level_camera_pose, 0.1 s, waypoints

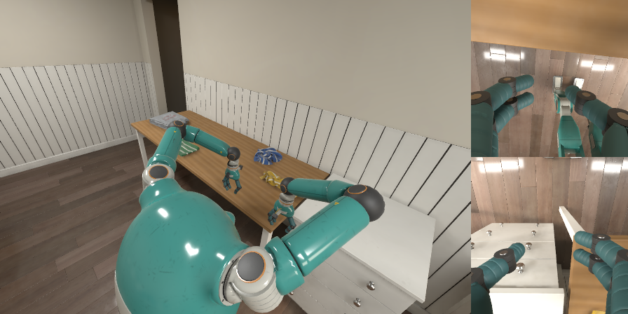R 242 734 607, 1 100 0, -74 1 67, 57, tips 0 -37 145, 12 36 147, -12 36 147. L 16 741 855, 1 100 0, 75 -1 -67, 36, tips 0 27 145, 12 -26 146, -12 -26 147. Base. Camera 1666, 2 52 85, 100 -5 0
R560683402501600500426501567057t500500500i500500500m500500500 L504685464501600500575499433036t500500500i500500500m500500500 B500500500

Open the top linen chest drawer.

R561683402500600500425500566056 L504685464501600499575499434036t500499500m500499500 B499494500
